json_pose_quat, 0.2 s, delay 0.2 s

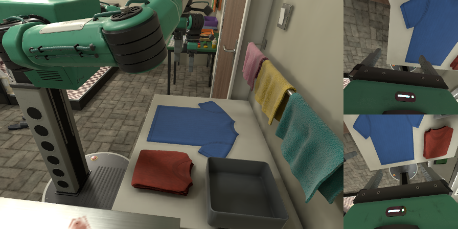R 500 -36 350, 0 0 -100, 0 -100 0, 110. L 549 238 204, 0 -7 -100, 0 -100 7, 110. Base. Camera 547 -779 571, -7 83 -55, 99 10 3
{"right": {"position": [0.500, -0.036, 0.350], "rotation": [0.001, 1.000, 0.000, -0.001], "gripper": 0.110}, "left": {"position": [0.549, 0.238, 0.204], "rotation": [0.036, 0.999, 0.002, 0.000], "gripper": 0.110}, "base": [0.000, 0.000, 0.000]}

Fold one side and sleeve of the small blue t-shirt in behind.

{"right": {"position": [0.485, -0.011, 0.334], "rotation": [0.006, 1.000, 0.000, -0.002], "gripper": 0.100}, "left": {"position": [0.565, 0.238, 0.196], "gripper": 0.099}, "base": [0.000, 0.000, 0.001]}
